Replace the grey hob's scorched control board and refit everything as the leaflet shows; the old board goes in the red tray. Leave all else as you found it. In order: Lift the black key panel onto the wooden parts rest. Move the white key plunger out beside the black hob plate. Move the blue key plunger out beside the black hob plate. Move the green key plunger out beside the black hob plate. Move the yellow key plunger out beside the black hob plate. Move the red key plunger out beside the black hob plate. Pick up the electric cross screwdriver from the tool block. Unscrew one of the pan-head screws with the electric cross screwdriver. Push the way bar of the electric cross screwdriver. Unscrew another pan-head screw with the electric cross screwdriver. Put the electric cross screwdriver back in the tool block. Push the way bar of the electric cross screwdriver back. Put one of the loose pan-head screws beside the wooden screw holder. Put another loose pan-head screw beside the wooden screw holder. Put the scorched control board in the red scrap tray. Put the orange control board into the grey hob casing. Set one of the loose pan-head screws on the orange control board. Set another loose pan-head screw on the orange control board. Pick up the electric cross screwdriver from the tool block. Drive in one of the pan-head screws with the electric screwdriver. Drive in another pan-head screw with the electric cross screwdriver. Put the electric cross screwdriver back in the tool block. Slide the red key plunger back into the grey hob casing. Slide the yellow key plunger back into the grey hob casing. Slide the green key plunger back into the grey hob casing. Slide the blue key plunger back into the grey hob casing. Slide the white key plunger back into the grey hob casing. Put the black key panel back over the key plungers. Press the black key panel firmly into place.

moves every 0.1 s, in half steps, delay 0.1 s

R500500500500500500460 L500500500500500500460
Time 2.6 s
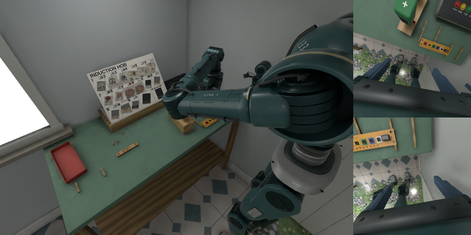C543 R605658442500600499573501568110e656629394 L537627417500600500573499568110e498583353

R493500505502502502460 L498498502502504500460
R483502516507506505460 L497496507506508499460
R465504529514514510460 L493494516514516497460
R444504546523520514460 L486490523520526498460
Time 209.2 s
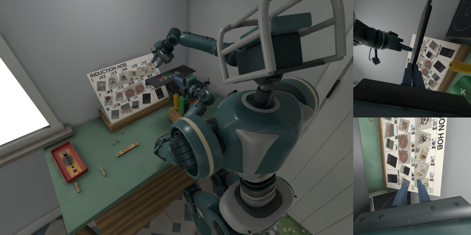C543 R473609482449578537437437546026e568583440 L500612446440500580500600500004e481661369

B502481434
B503483441
B502486450
B502489462
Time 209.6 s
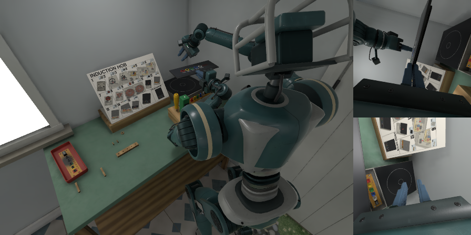C543 R509609501457578546447437557026e595583441 L529612460457500590500600500004e496661388

B501493475
L498498500500500500500 B501496487
hold
hold
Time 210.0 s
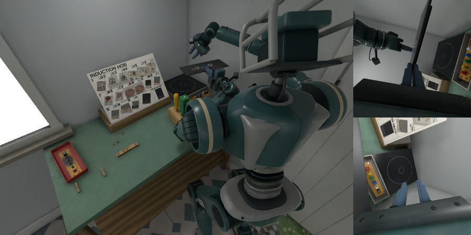C543 R523609506461578549451437561026e607583440 L539612464463500593500600500004e504661396

hold
hold
hold
L502516508500496500500
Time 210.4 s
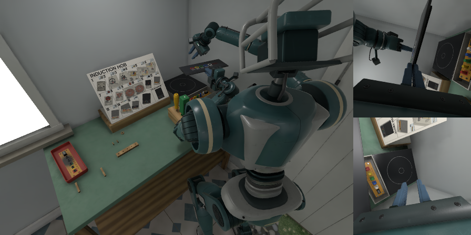C543 R522609505461578549451437561026e607583440 L539612463463500593500600500004e504660396

L503536516500494500500
L505558527500490500500
R502502500 L505576536500486500500
R509518502499502496500 L508586539500484502500
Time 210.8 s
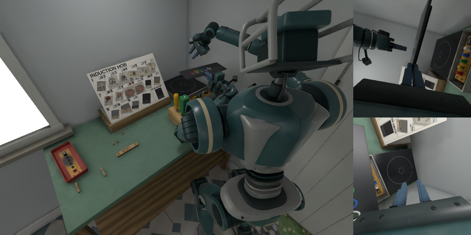C543 R522609505461578549451437561026e607583440 L540622468457500590500600500004e505662394

R519538504497502493500 L508586541500484502500
R532564506494504489500 L506588542500484500500e524502499
R544582506493506485500 L506588540500484500500
R548592507493506483500 L505588538500486500500
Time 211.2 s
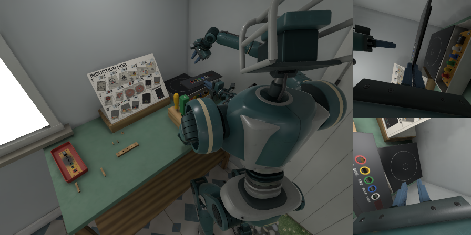C543 R528620506467582548449442564026e609586441 L541641477446500584499600500004e509664392

R548594507492506481500 L508586533500488500500
R551594509492506481500e509528506 L507578523500490500500
R551592509494506481500 L503568514
R548592507494506481500 L501558506
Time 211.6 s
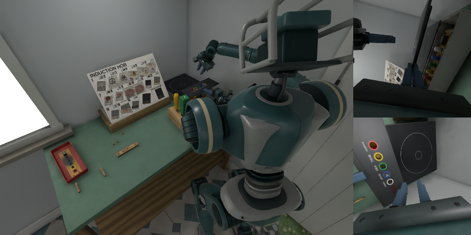C543 R539640508481588544445453569026e612593443 L542659483438499579499600500004e517664393

R544586506493506483500 L500544502
R538568505493506487500 L498524500
R527546503496504491500 L500506500500498500500
R513522502499502494500
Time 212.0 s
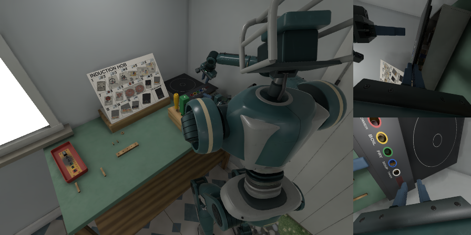C543 R548657510493591541443463573026e613601444 L542667484439500579499600500004e519665391

hold
R500500498
hold
R500500500
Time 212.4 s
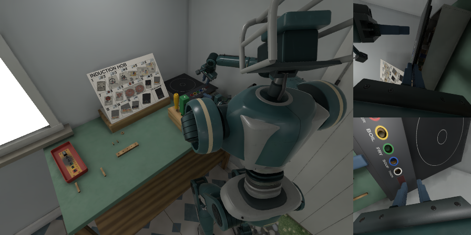C543 R549659510495591541443464574026e613602444 L543667484438500579500600500004e520664391

L500500498
L500508498
L502518498
L502522500
L502520500
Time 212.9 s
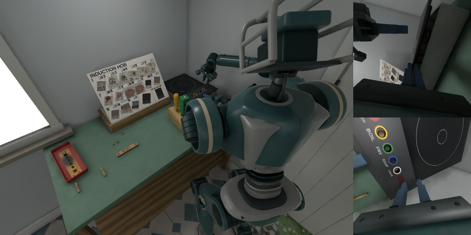C543 R549659510495591541443464574026e613602444 L542669484438500578499600500004e520665391

L502514498
L502510498
L502508500
L502508500
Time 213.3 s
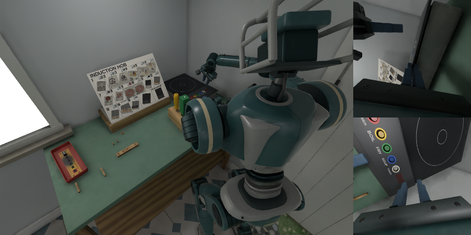C543 R549659510495591541443464574026e613602444 L543672483438500578499600500004e521665391

hold
hold
L504502497
hold
R498500498 L504502497496500501511
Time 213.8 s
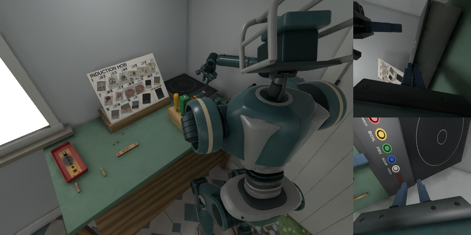C543 R549659510495591541443464574026e613602444 L543673483438499579500600501004e521665390

R484506491497498505500 L504502499
R466514480492496510500
R441524469487492515500
R428530463483490518500e466520490
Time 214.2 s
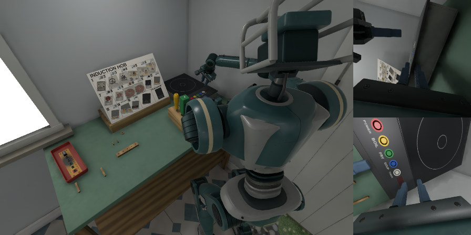C543 R545660507491592538443464574026e611603444 L543673483438500579499600499015e521665390

R441534467487492515500
R464534481492496510500
R484530493
R493526497
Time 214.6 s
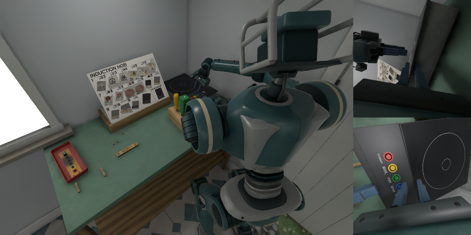C543 R533667501480594528442466574026e605608442 L543673483438500579499600499015e521665390

R498522500
R500520502
R501524504
R499530504
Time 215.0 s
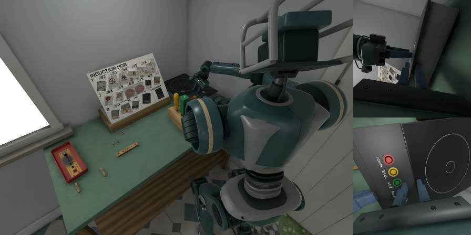C543 R532671501479594528442465574025e604611441 L543673483438500579499600499015e521665390

R499532504
L498504502
hold
hold
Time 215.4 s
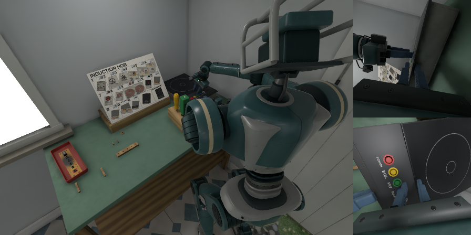C543 R532671500479594527442466574025e603611441 L543673483438500579499600500015e521665390

hold
hold
hold
L497504507
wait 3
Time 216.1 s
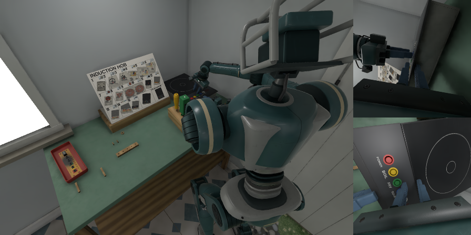C543 R532671500480594527442466574025e602611441 L543673483438500579499600500015e521665391

R501508504
R503486504
R516450511506502497500 L500498502
R534418518509504492500 L500490500
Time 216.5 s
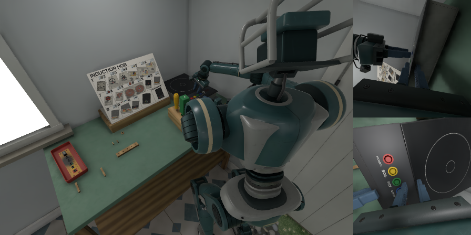C543 R532669501480594527442466574026e603610441 L543674484438500579499600499015e521665391

R552416529512506488500e530444508 L500490498e498498500
R560428537515508485500e528446507 L498494500e494496503
R553446533513508485500 L500494500
R539462521510506490500
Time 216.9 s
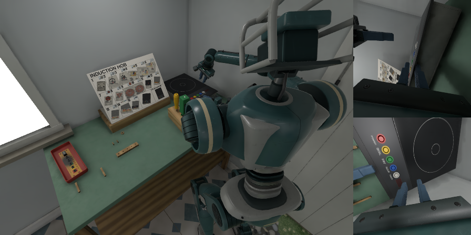C543 R544652508491592537443464574026e609600443 L543672484438501579499600499016e520665391

R518480511505502495500
R507494503502500498500
L500496500502500500500
R500500500
